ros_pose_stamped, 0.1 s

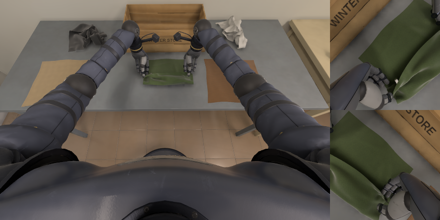R 588 -124 30, -64 0 -77, 77 13 -63, 21, tips 15 27 125, 21 63 125, 4 65 125, -13 63 121, -28 65 110. L 580 112 30, -64 1 -77, -76 15 63, 20, tips 15 -29 124, 21 -64 125, 4 -65 125, -13 -65 122, -28 -67 110. Base. Head 0 66. Camera 110 0 597, 41 0 -91, 0 -100 0
right_pose: {position: {x: 0.5880, y: -0.1242, z: 0.0296}, orientation: {x: -0.620, y: -0.709, z: 0.221, w: 0.255}}
right_gripper: {position: 0.0212}
right_thumb: {thumb_x: 0.0152, thumb_y: 0.0274, thumb_z: 0.1246}
right_index: {index_x: 0.0209, index_y: 0.0627, index_z: 0.1252}
right_middle: {middle_x: 0.0039, middle_y: 0.0645, middle_z: 0.1250}
right_ring: {ring_x: -0.0125, ring_y: 0.0631, ring_z: 0.1215}
right_little: {little_x: -0.0277, little_y: 0.0647, little_z: 0.1095}
left_pose: {position: {x: 0.5802, y: 0.1124, z: 0.0297}, orientation: {x: 0.613, y: -0.714, z: -0.222, w: 0.254}}
left_gripper: {position: 0.0203}
left_thumb: {thumb_x: 0.0152, thumb_y: -0.0292, thumb_z: 0.1243}
left_index: {index_x: 0.0212, index_y: -0.0644, index_z: 0.1251}
left_middle: {middle_x: 0.0039, middle_y: -0.0646, middle_z: 0.1251}
left_ring: {ring_x: -0.0126, ring_y: -0.0653, ring_z: 0.1218}
left_little: {little_x: -0.0278, little_y: -0.0668, little_z: 0.1096}
base: {forward: 0.0000, left: 0.0000, turn_left: 0.000}
head: {pan: 0.001, tilt: 1.150}

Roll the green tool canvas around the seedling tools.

right_pose: {position: {x: 0.5887, y: -0.1252, z: 0.0359}, orientation: {x: -0.624, y: -0.714, z: 0.207, w: 0.240}}
right_gripper: {position: 0.0272}
right_thumb: {thumb_x: 0.0152, thumb_y: 0.0245, thumb_z: 0.1246}
right_index: {index_x: 0.0209, index_y: 0.0687, index_z: 0.1252}
right_middle: {middle_x: 0.0039, middle_y: 0.0685, middle_z: 0.1250}
right_ring: {ring_x: -0.0125, ring_y: 0.0691, ring_z: 0.1215}
right_little: {little_x: -0.0277, little_y: 0.0707, little_z: 0.1095}
left_pose: {position: {x: 0.5809, y: 0.1134, z: 0.0371}, orientation: {x: 0.618, y: -0.719, z: -0.209, w: 0.239}}
left_gripper: {position: 0.0271}
left_thumb: {thumb_x: 0.0152, thumb_y: -0.0252, thumb_z: 0.1243}
left_index: {index_x: 0.0212, index_y: -0.0684, index_z: 0.1251}
left_middle: {middle_x: 0.0039, middle_y: -0.0686, middle_z: 0.1251}
left_ring: {ring_x: -0.0126, ring_y: -0.0693, ring_z: 0.1218}
left_little: {little_x: -0.0278, little_y: -0.0708, little_z: 0.1096}
base: {forward: -0.0001, left: 0.0000, turn_left: 0.000}
